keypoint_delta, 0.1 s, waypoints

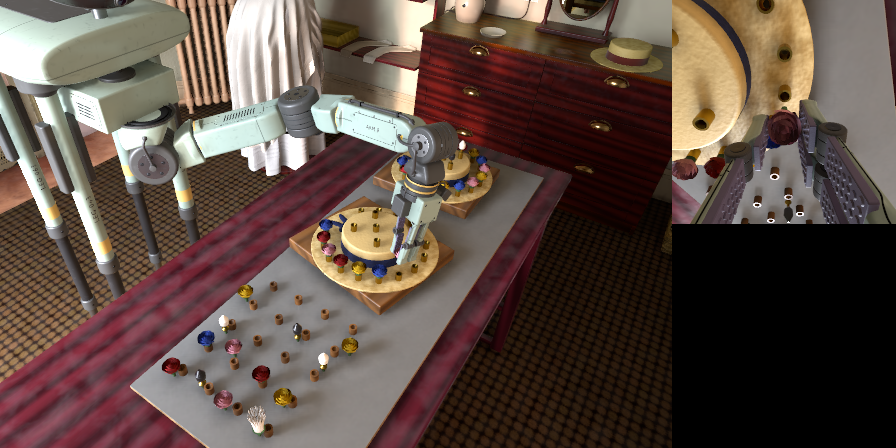R 144 699 780, -14 99 -9, 53 0 -85, 24. Base. Camera 1639, 1 63 78, 100 -1 0

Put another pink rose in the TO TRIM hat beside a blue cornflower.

R500513500502500496498500504
